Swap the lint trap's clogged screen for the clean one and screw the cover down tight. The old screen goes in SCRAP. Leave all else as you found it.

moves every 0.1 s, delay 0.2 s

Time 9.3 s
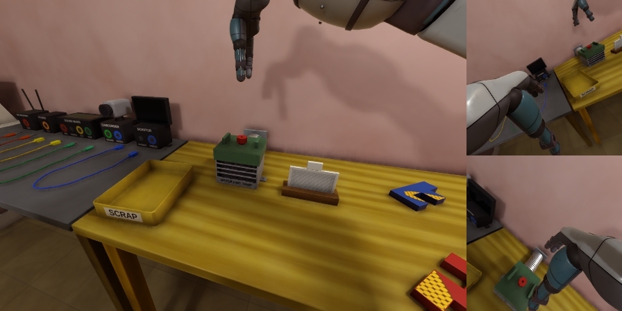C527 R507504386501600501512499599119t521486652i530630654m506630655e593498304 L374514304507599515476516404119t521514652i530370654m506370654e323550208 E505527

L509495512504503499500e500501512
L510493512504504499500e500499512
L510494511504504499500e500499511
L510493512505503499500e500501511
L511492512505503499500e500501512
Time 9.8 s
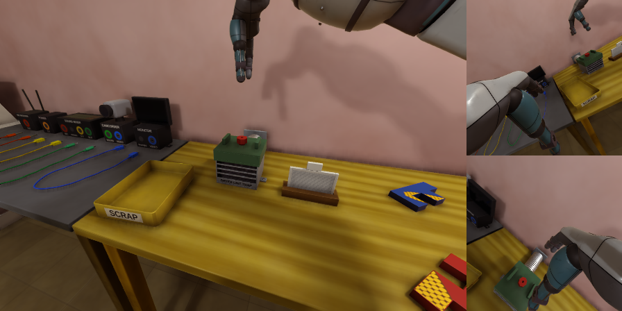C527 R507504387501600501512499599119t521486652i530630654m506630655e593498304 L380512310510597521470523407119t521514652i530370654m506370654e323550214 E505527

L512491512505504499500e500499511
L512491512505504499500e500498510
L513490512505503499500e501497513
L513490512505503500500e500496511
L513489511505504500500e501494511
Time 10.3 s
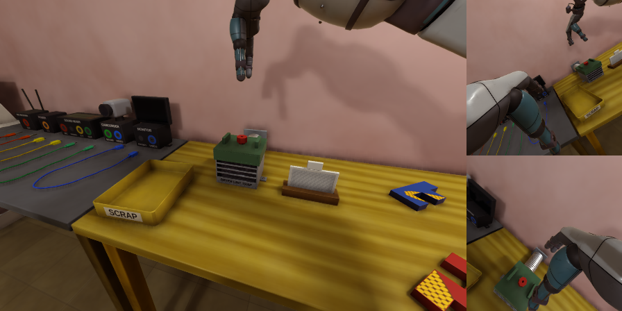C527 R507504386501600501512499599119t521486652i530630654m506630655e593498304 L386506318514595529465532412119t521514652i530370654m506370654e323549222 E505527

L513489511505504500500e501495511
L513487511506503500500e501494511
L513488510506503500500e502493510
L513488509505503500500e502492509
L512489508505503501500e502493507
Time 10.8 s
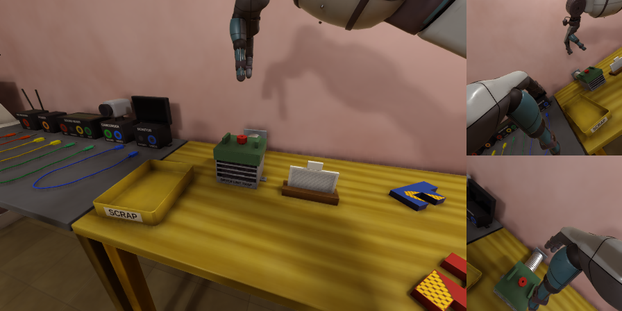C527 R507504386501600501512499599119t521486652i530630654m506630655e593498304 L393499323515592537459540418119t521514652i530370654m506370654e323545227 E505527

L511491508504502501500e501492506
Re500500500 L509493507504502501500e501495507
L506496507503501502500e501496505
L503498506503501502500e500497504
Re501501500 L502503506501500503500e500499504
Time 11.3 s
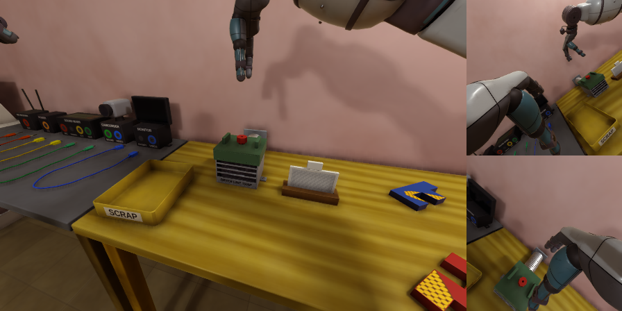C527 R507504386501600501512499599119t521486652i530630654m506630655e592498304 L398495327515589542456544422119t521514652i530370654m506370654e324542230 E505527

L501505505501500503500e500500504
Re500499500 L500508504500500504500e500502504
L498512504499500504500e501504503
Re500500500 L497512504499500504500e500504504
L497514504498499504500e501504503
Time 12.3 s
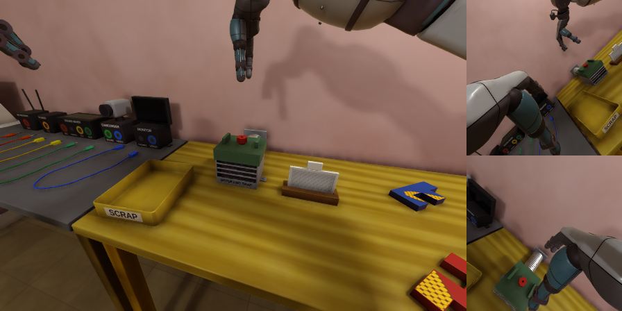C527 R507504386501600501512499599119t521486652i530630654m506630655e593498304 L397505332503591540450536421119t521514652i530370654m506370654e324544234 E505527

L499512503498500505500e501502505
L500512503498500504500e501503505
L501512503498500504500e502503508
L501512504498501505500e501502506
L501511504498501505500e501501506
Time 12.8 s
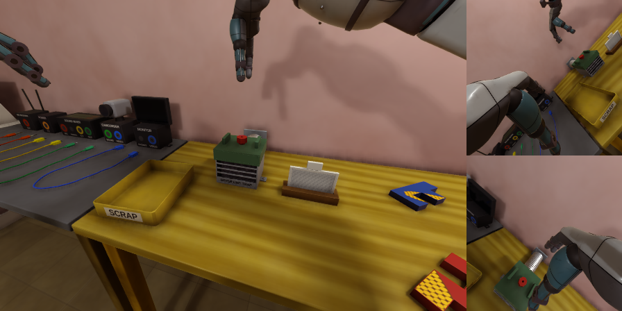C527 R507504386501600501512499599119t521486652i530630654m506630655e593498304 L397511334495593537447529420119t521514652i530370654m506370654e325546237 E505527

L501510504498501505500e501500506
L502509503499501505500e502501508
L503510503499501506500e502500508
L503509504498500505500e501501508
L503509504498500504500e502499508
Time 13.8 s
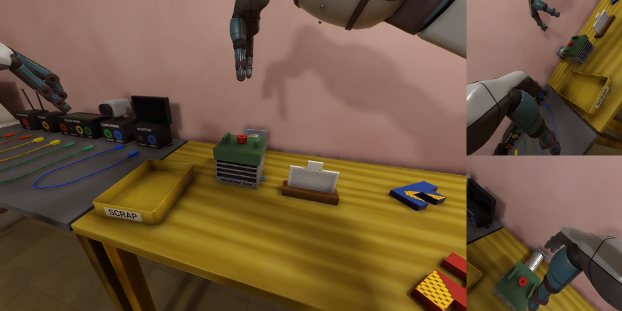C527 R507504386501600501512499599119t521486652i530630654m506630655e593498304 L399521337481593532442515420119t521514652i530370654m506370654e327547245 E505527

L513505508497501497500e504501514
L515505509497501496500e506500517
L517504510496500496500e505499517
L518503510496500495500e506499518
L519502509497501495500e506500517
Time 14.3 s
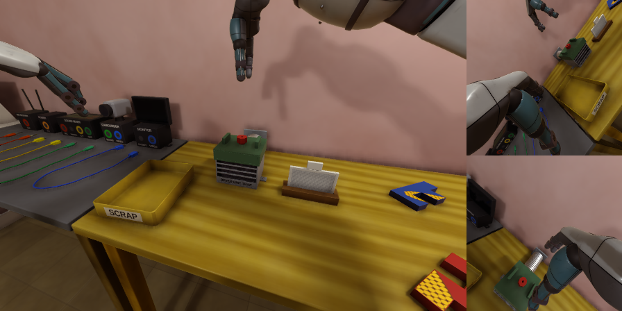C527 R507504386501600501512499599119t521486652i530630654m506630655e593498304 L406524341485595527441513421119t521514652i530370654m506370654e329548253 E505527

L521501509497501495500e506499517
L521500508496501495500e506497517
L521500508496501495500e507495517
L521500508496501496500e507495517
L521499508497500496500e507495516
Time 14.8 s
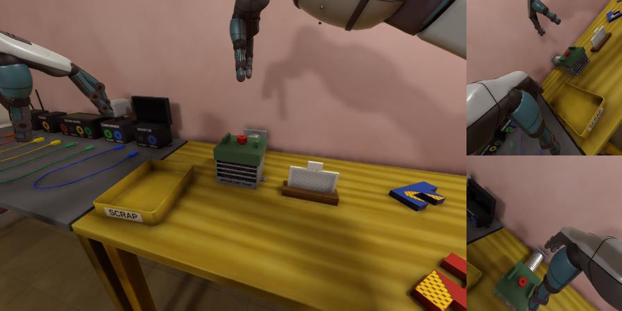C527 R507504386501600501512499599119t521486652i530630654m506630655e593498304 L417525345493598520441512420119t521514652i530370654m506370654e333547262 E505527

L520498507497500497500e507492515
L520497506497500497500e507493515
L520498505497501497500e507493514
L519498505497501498500e507490513
L518497505497500499500e506490512
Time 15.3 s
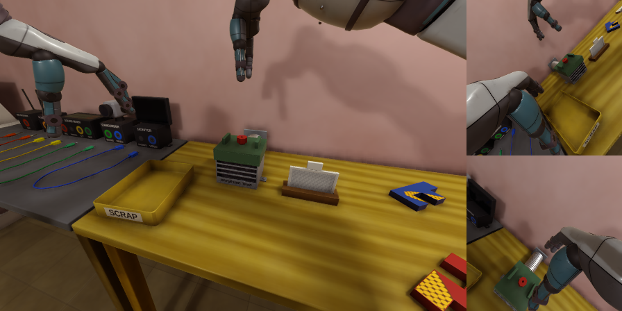C527 R507504386501600501512499599119t521486652i530630654m506630655e593498304 L428524349499599514441511420119t521514652i530370654m506370654e337544271 E505527

L517497504497500499500e507489512
L517497503498500499500e506490510
L516497503498500499500e506491510
L515497503498499499500e505490508
L514498503497499499500e506491509
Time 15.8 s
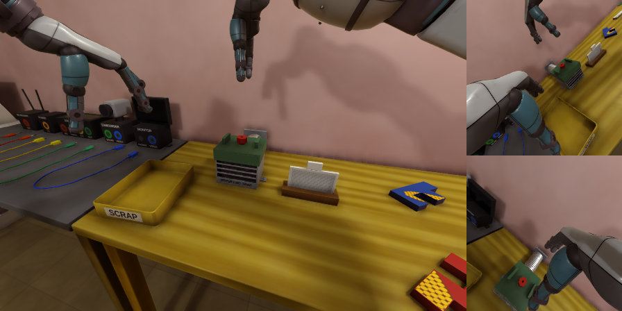C527 R507504386501600501512499599119t521486652i530630654m506630655e593498304 L437523350501600509441507420119t521514652i530370654m506370654e341538278 E505527

L513497502e507490509
L512498502498500500500e505491507
L512497502e505488506
L511497502499499500500e505489506
L510498501498499500500e505492507
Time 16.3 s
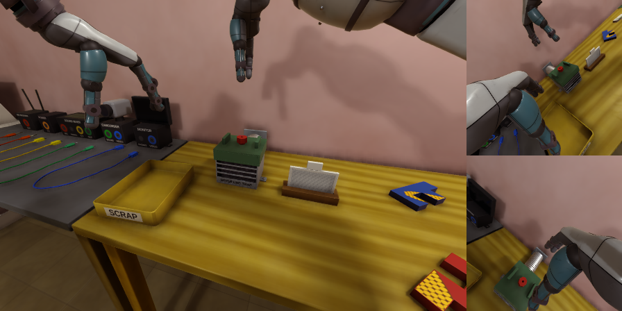C527 R507504386501600501512499599119t521486652i530630654m506630655e593498304 L445521351501600504442504419119t521514652i530370654m506370654e345532283 E505527

L509497501e505492505
L508498501499499500500e504491503
L507499501499499501500e503492503
L507499501e503493503
L506498501499500500500e503492502
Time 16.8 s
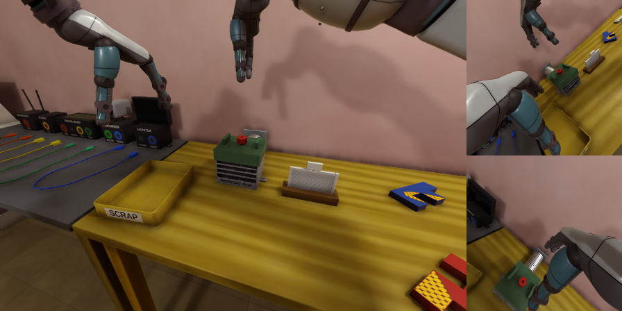C527 R507504387501600500512499599119t521486652i530630654m506630655e593498304 L449521352501600502443502418119t521514652i530370654m506370654e347528286 E505527

L505498501
L504498501499499500500
L503499500
L503499500
Le501496500
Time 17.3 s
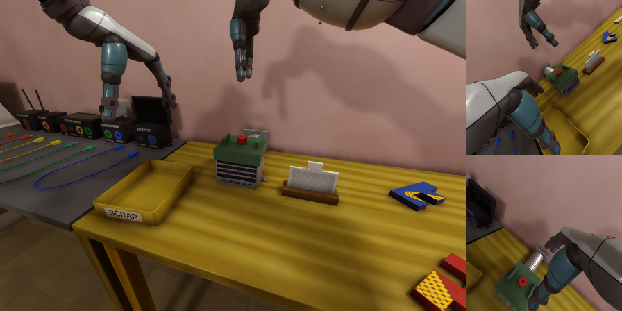C527 R507504386501600501512499599119t521486652i530630654m506630655e593498304 L452520352500600500444500417119t521514652i530370654m506370654e349525287 E505527

L502499500
L501500500
hold
hold
hold
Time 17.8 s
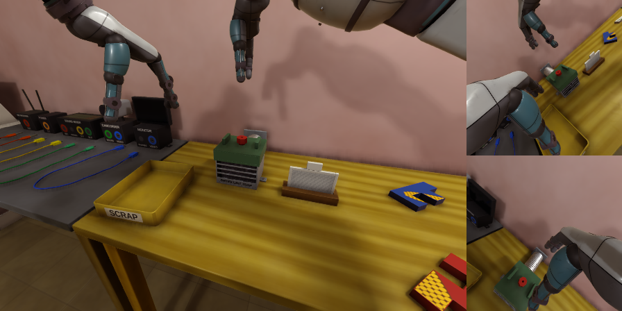C527 R507504387501600501512499599119t521486652i530630654m506630655e593498304 L452520352500600500444500417119t521514652i530370654m506370654e349524288 E505527

hold
R505502499t500502501i500498501m500498500 L504501503500501500500t500498501i500502501m500502500
R510505498500499500500t500505501i500494501m500494500 L510502507500504500500t500495501i500506501m500506500
R518509498501498500500t500508501i500492501m500491500 L520504514500507500500t500492501i500508501m500509500
R525512497501497500500t500510501i500491500m500489500 L527505520500509500500t500490501i500509500m500511500
R532515495501496500500t500511500i500490500m500489500 L533507524500511501500t500489500i500509500m500511500e523499526
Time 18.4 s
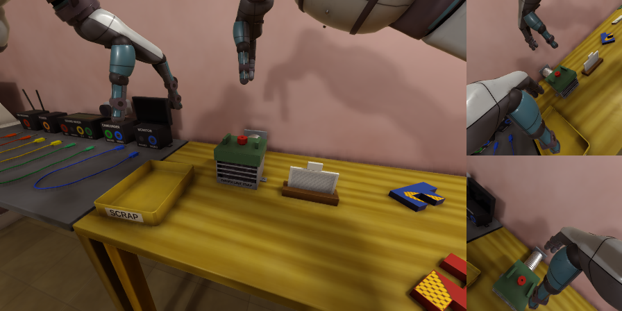C527 R509506386501600501511499599115t522490653i530625655m506626654e595499304 L455520354500600500441500419115t522510653i530375655m506374654e351525289 E505527

R536518494501495501500t500511500i500490500m500489500e538518486 L536508526500513500500t500489500i500510500m500511500e527499527
R537519494502495501500t500511500i500490500m500490500e540519483 L537508527500514500500t500489500i500510500m500511500
R538517493502495500500t500510500i500490500m500489500e538518482 L537508527500514500500t500490500i500511500m500511500
R537519493501495500500t500511500i500489500m500489500e536521482 L537508527501513500500t500489500i500511500m500511500
R537518494501495501500t500510500i500489500m500489500e535520480 L537507528501513499500t500490500i500511500m500510500
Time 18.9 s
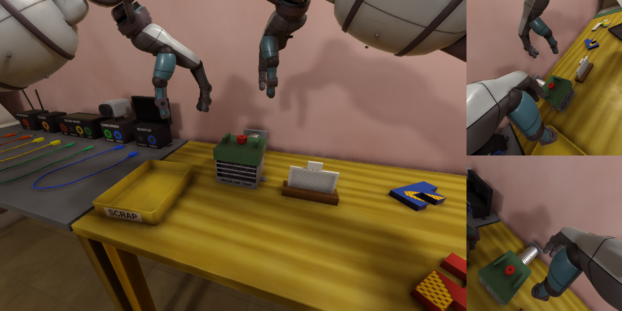C527 R526513383500600504503496600081t522507653i530609655m506609654e611507297 L473524366500600499425499434081t522493653i530391655m506392654e363524302 E505527

R537519494501496501500t500510500i500489500m500489500e533519479 L537508527501513499500t500497500i500504500m500505500
R538519494501496500500t500509500i500489500m500489500 L537508527501514500500t500498500i500503500m500503500
R537518493501495500500t500509500i500489500m500489500 L538507527501514500500t500498500
R537518493501495500500t500509500i500489500m500489500 L537509527500513500500t500498500i500503500
R537518494502495501500t500510500i500489500m500489500e529519474 L533514524500512500500t500487499i500510499m500505499
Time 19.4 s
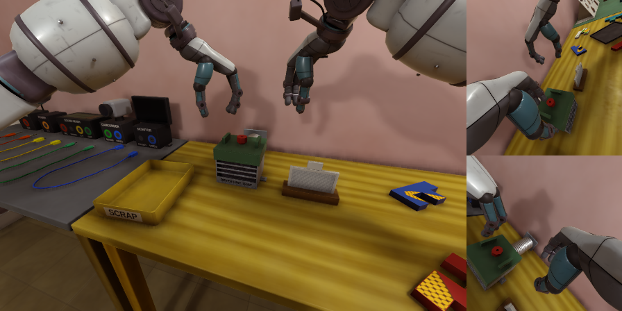C527 R545523379500600507495493600049t522522653i530591655m506591655e629517286 L492527380500600500411500455061t522484653i530402655m506402655e382526316 E505527

R537518494502496501500t500510500i500494500m500489500e527515472 L528519521501510500500t500498500i500501500m500501500
R533516494501496500500t500511500i500494500m500495500 L520525514501507500500i500498500
R527513494501497500500t500500499i500497500m500499500 L511528508501504500500e508513505
R519510497501497500500t501512496i500488497m500495498 L504524504i500498500m500499500e498511500
R513507498t500501500i500498500m500498500 L500517502500500499500
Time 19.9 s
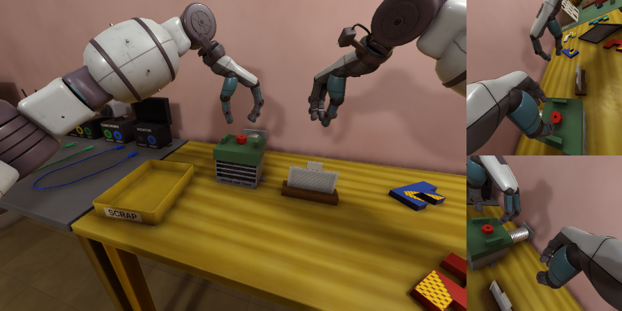C527 R563532376499600510486490599020t522537654i530578655m506577655e643526273 L507537390499600500404499472054t522479653i530405655m506404654e400530326 E505527

R507503499t500501501 L500510500t500501500
Rt499499502
Rt501509498i500493498m500497499
Rt500502500i500500499m500501500
Ri500502500m500501500
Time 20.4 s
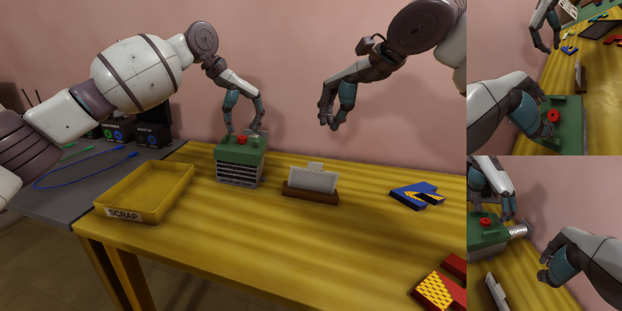C527 R568535375498599510484490598015t522540653i530575655m506575655e647529268 L508543391500600500404500472056t521480653i530404655m506404654e399534326 E505527

hold
hold
L499502496t500496500i500504500m500503500
L499504493t500495500i500505500m500505500
L499507492t500495500i500505500m500505500
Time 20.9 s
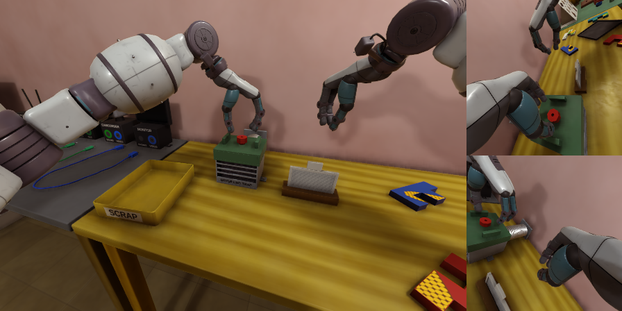C527 R568535375499599510484490598014t522541653i530575654m506575654e647529268 L508543391500600500404500472056t521480653i530404655m506404654e399534326 E505527

L499508494t500495500i500505500m500505500
L500509496t500496500i500505500m500505500
R500501500 L500509499t500496500i500505500m500505500
L500509500t500496500i500505500m500505500
L500508500t500496500i500505500m500505500
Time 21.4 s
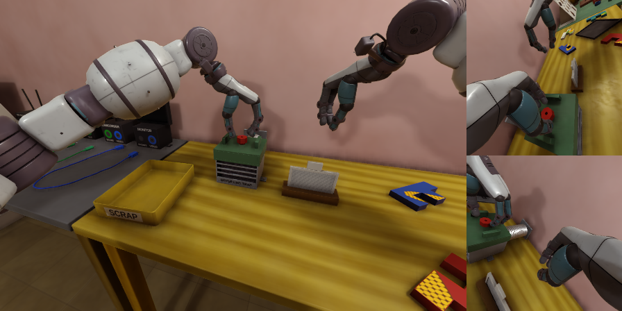C527 R568535375498599510484490598014t522541653i530575654m506575654e647529268 L507547388500600500404500472041t522473653i530412655m506412654e397536325 E505527

L500507500t500495500i500505500m500505500
L500507500t500495500i500505500m500505500
L500505500t499495500i500505500m500505500
Lt499500500i500503500m500505500
Li500500499m500505500
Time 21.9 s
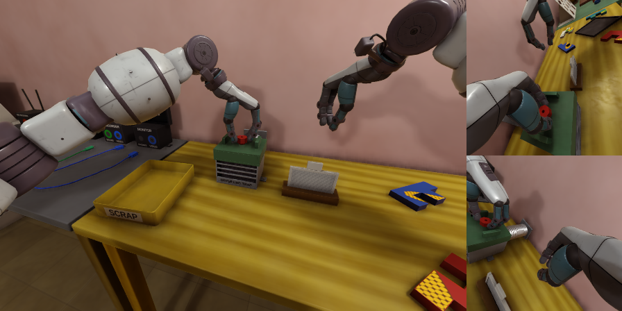C527 R568535375499599510485490598014t522541653i530575654m506575654e647529268 L507551388500600500404500472027t522467654i530420655m506420654e396539325 E505527

Lt500497499i500503499m499500500
Lt501483496i500510497m500503498
Lt502473492i500517495m500506497
Lt503473492i500517495m501507497
L500500500500498500500i499518495
L500500500500490500500t503474492i499518494m501507497e492494496
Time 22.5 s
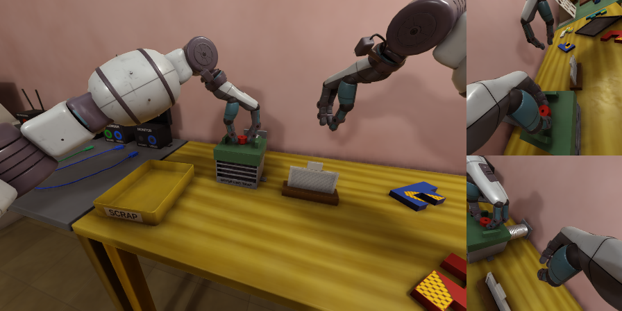C527 R568535375499599510485490598014t522541653i530575654m506575654e647529268 L507551388500600500404500472022t521465653i530421654m506423654e396539325 E505527

L501500500500480500500t503473492i499518494
L501500500500469501500t503472491
L501500501500462501500t504468489i499520492m500509496
L501501501500459500500t505465488i499523492m500510496
L500500501501458500500t505465487e502480499
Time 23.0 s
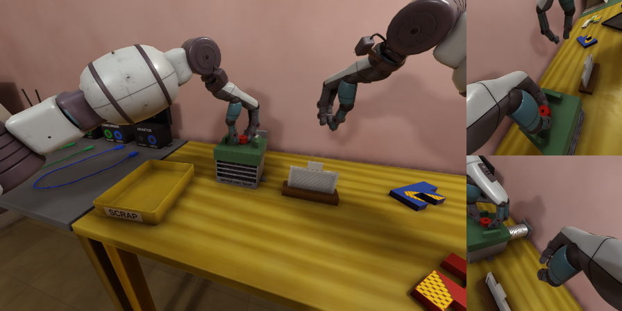C527 R568535375499599510484490598014t522541653i530575654m506575654e647529268 L508551388499600499419499442022t521465653i530422655m506423654e393535323 E505527

L500501501501458500500
L500501501500459501500i499523491
L500501501500464501500
L500501502500472501500e519486506
L500501501500484501500
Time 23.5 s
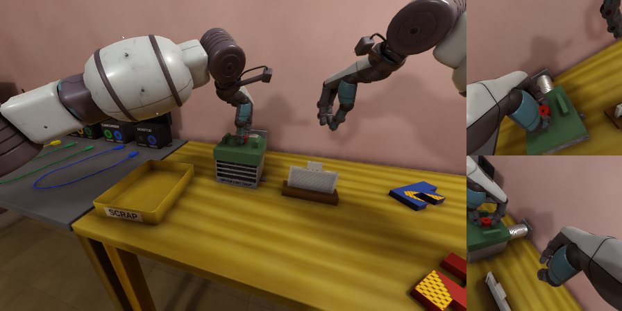C527 R568535375499599510485490598014t522541653i530575654m506575654e647529268 L508551388501600500479500402022t521465653i529422655m506424654e395527323 E505527

hold
hold
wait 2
Lt502482495i500512496m500504498
L500500501t500501500i500501500m500501500
Li500499500m500499500
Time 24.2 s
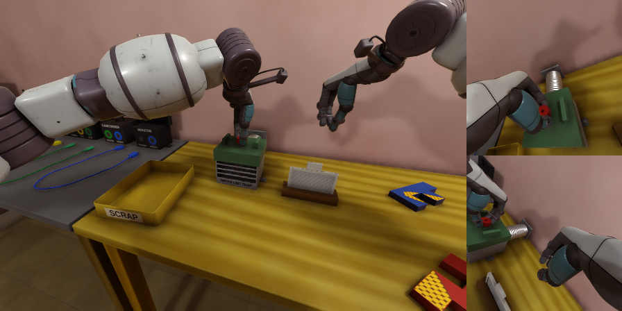C527 R568535375499599510485490598014t522541653i530575654m506575654e647529268 L508552389500600500499500400022t521465653i529421655m506424654e400524325 E505527

hold
Lt500499500i500499500m500499500
L500500500500501500500t500500499i500499500m500498500
L499500501500508500500t500503500i500495500m500494500
L500500503500514500500t500506499i500491499m500490500
L509500507500511500500t500506500i501493500
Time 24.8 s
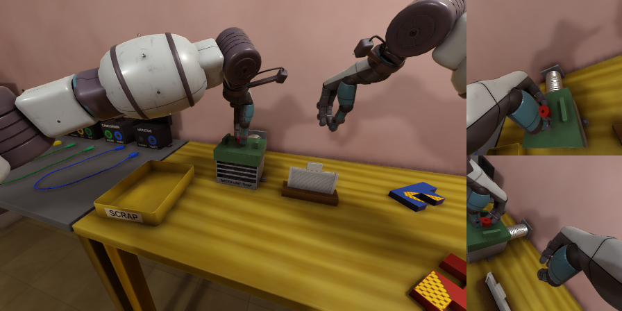C527 R568535375499599510485490598014t522541653i530575654m506575654e647529268 L508551389500600500498500400027t521468653i529419655m505422654e400524325 E505527

L521500512t500502500i501497500
L521500521
L511500528t501495500e517499506
L492500528t500496500e503499501
L478500522t499496500e491501497
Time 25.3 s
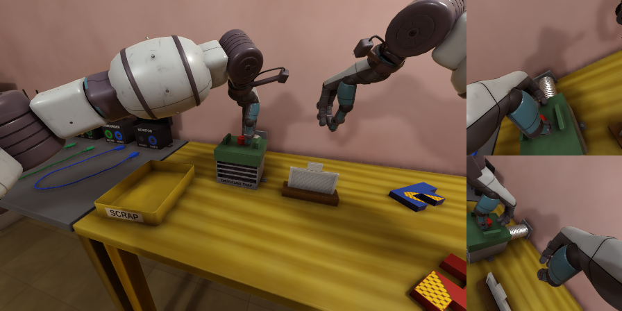C527 R568535375499599510484490598014t522541653i530575654m506575654e647529268 L514551394499600500484500401043t521475653i530412655m505412654e405526327 E505527

L469499508t498498500e477504492
L469500493e471502489
L478501479t496503500
L491500471t498505500
L508500472
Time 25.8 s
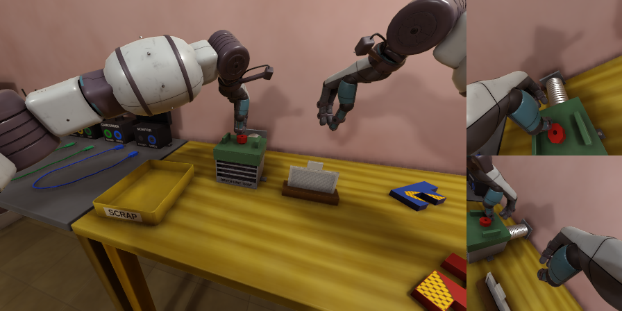C527 R568535375499599510484490598014t522541653i530575654m506575654e647529267 L504551400500600500485500401035t521467653i530412655m505412654e398525324 E505527

L520500479t501502500
L528500493499500500500
L528500507t503500500e524495509
L520500520
L508500528t502496500
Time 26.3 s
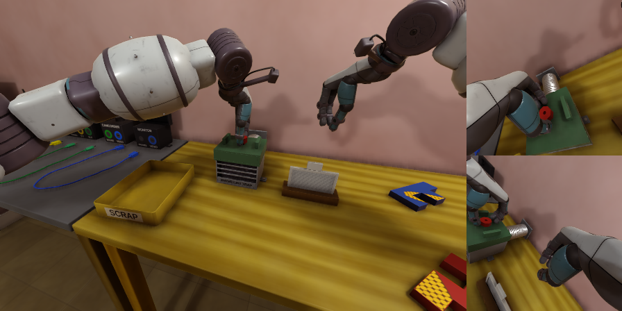C527 R568535375499599510485490598014t522541653i530575654m506575654e647529268 L509551390500600500485500401042t519474653i530412655m505412654e399526325 E505527

L492501528t501495500
L480500521
L471500508t497497499
L469500494t495501500e471502489
L478501479t494504500e473499489
